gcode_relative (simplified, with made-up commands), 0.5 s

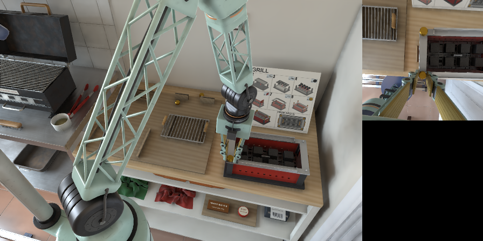R 490 -274 144, 0 0 -100, 9 -100 0, 27. Base. Camera -176 -402 1054, 61 32 -72, 41 -91 -5

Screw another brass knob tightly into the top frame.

G91 G1 X0.0 Y0.0 Z0.0 A0.0 B0.0 C-42.9 S17.1
